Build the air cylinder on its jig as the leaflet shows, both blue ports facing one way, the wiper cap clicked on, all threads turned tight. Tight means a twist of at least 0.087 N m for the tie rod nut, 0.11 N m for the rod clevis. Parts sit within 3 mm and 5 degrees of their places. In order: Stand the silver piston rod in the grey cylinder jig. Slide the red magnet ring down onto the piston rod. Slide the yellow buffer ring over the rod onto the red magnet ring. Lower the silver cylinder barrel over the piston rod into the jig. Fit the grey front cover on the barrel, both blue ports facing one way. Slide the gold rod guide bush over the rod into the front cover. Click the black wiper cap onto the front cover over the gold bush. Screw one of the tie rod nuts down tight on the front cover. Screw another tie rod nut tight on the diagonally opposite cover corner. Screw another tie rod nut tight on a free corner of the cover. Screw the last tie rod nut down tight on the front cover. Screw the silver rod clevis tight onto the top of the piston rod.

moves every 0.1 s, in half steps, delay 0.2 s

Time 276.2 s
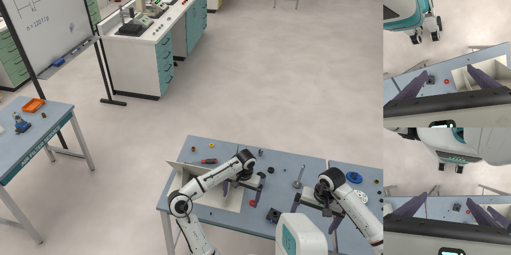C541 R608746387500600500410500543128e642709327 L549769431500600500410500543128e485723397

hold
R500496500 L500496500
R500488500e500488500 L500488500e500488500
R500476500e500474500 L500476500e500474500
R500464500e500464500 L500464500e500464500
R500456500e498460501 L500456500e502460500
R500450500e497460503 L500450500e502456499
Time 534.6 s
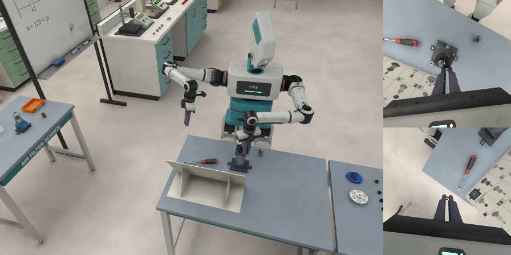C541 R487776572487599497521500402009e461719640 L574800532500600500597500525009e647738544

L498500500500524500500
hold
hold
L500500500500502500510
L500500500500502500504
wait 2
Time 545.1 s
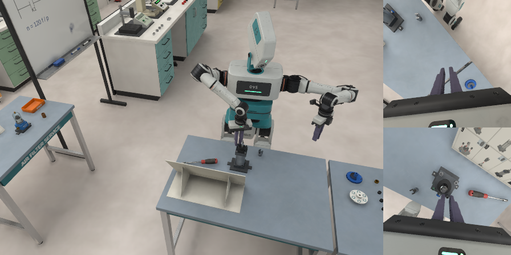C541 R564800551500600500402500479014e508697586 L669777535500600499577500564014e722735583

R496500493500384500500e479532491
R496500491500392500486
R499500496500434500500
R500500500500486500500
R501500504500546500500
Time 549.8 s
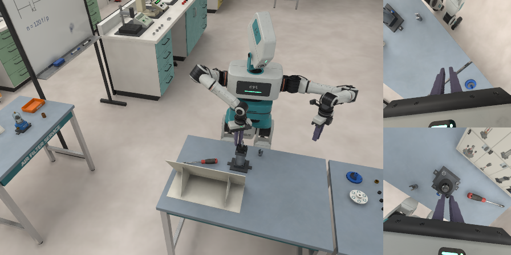C541 R564800551500600500405500468014e508698586 L669777535500600499577500564014e722735583

R494500492500384500500
R496500493500392500486
R497502495500434500500
R500502500500486500500e504498499
R503500503500548500500
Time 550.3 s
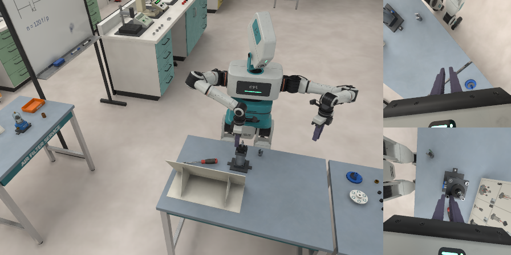C541 R562800550500600500480500402014e501706584 L670777535500600499577500564014e722735583

R504498507500594500500
R506498508500612500500e523468507
R507498506500616500500e529464507
R509498504500616500500e529468507
R510500502500616500500e531468507
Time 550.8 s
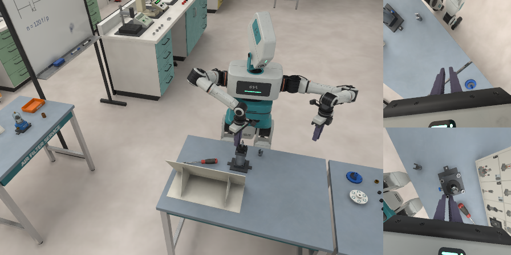C541 R563800551500600500423500436010e504702585 L669777535500600499577500564014e722735583

R510500500500616500500e535468508
R508498500500608500510e535470508
R506498499500566500504
R502498500500514500500
R498498501500454500500
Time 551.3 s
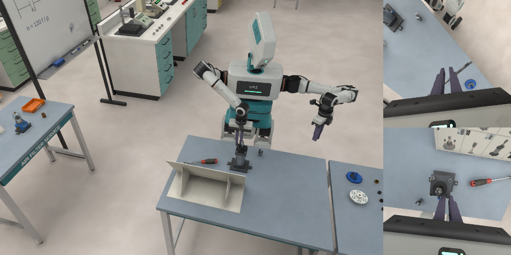C541 R565800551500600500406500534010e513693588 L670777535500600499577500564014e722735583

R492500500500406500500
R490502498500386500500
R490502498500384500500e471532491
R493500496500384500500e475528494
R493498494500384500500e477530493
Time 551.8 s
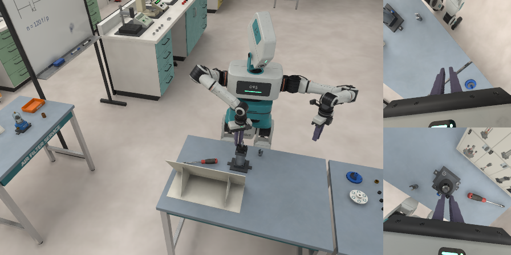C541 R564800551500600500405500468014e508698586 L669777535500600499577500564014e722735583

R494500492500384500500e477532493
R496502493500392500486e483528492
R497500495500434500500
R500500500500486500500
R501500502500546502500
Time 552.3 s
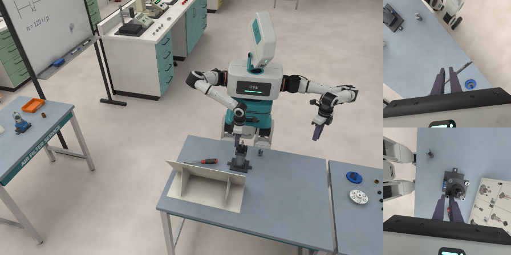C541 R562800550500600500479500402014e501706584 L669777535500600499577500564014e722735583

R503500507500594500500
R504500507500614500500e521470509
R507500506500616500500
R509500504500616500500
R509500504500616500500e534466506
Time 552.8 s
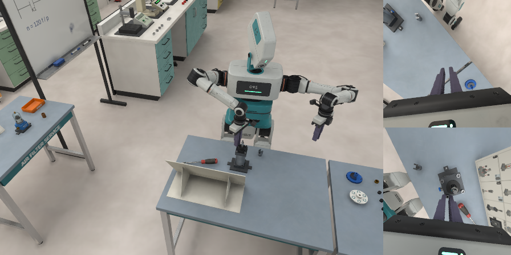C541 R563800551500600500423500436010e504702585 L670777535500600499577500564014e722735583

R510500502500616500500e537464509
R508500500500608500510e537470509
R506500499500566500504
hold
R502500500500502500500
